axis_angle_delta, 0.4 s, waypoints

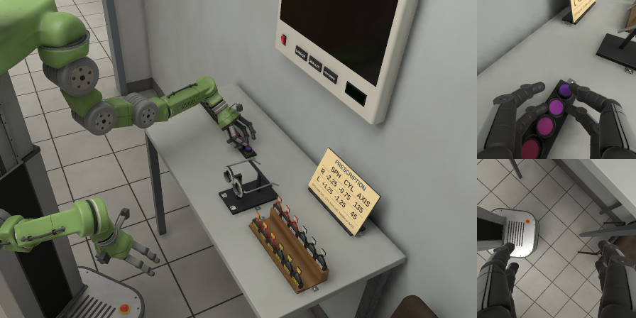R 384 -41 105, 4 31 -95, 99 12 9, 126, tips 18 -74 147, 18 74 147, -18 74 147, -18 -74 147. L 421 655 39, 73 -9 -68, -12 -99 0, 36, tips 18 26 147, 18 -26 147, -18 -21 144, -18 21 144. Base. Camera 945 -613 1100, -31 70 -64, 91 42 3

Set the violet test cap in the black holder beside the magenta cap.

right position: 0.0 0.0 0.0; rotation: 0.66 -0.75 0.05 0.1
left position: -0.2 -0.1 2.2; gripper: 3.6; thumb: 0.0 0.0 0.0; index: 0.0 0.0 0.0; middle: 0.0 -0.5 0.2; ring: 0.0 0.4 0.2
base: 0.1 0.0 0.0
